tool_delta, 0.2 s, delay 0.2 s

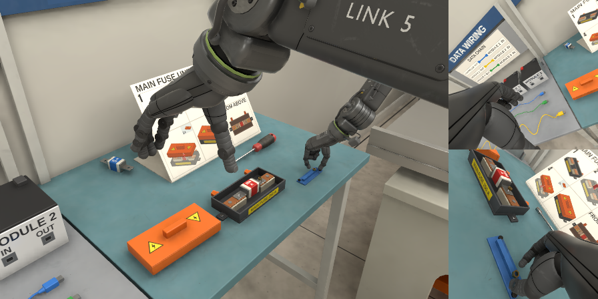R 267 621 935, 0 100 0, -98 0 22, 11, tips 12 23 105, 13 56 105, 6 36 63, -8 34 56, -18 33 50. L -39 223 362, 0 100 0, 89 0 -46, 81, tips 13 10 103, 18 -89 104, 3 -90 105, -11 -90 102, -24 -88 86. Base. Camera 648, 0 51 86, 100 1 0

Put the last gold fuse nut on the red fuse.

R500499505500500500496t500504500i500497500m500500500r500500500l500500500 L500500500500500500500
